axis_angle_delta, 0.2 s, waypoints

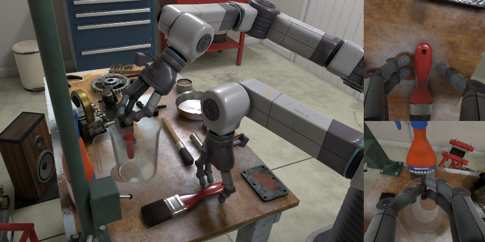R 836 -314 181, 72 13 -68, 21 -98 3, 2, tips 0 -10 145, 12 8 146, -12 8 147. L 669 -180 18, -1 1 -100, -10 100 1, 48, tips 0 33 146, 12 -32 147, -12 -32 147. Camera 968 273 572, -34 -75 -56, -92 40 3

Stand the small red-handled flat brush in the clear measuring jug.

right position: 0.6 0.2 -2.6; rotation: -0.58 0.81 0.02 1.3; gripper: 0.0; thumb: 0.0 1.0 -0.4; index: 0.0 -0.8 -0.4; middle: 0.0 -1.1 -0.4
left position: 0.0 0.1 -0.1; gripper: 4.8; thumb: 0.0 0.0 0.0; index: 0.0 0.0 0.0; middle: 0.0 0.1 0.0
